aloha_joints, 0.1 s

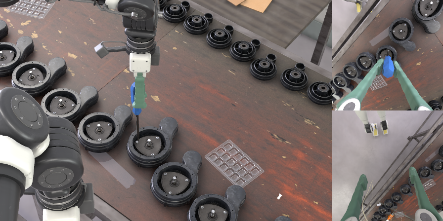R joints 156 -9 -92 87 -83 39 -172, 425 86 405, 0 0 -100, 0 100 0, 124. L joints -37 127 45 70 -73 30 98, 578 573 195, -3 -13 -99, 11 98 -14, 23. Torso joints 466. Camera 503 -343 1241, 10 64 -77, 99 -12 3
[-0.643, 2.216, 0.786, 1.229, -1.273, 0.529, 1.716, 0.19, 2.723, -0.159, -1.611, 1.518, -1.442, 0.683, -3.001, 1.00, 0.466]

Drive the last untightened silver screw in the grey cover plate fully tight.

[-0.674, 2.203, 0.849, 1.205, -1.316, 0.504, 2.125, 0.00, 2.723, -0.159, -1.611, 1.519, -1.442, 0.683, -3.001, 1.00, 0.466]
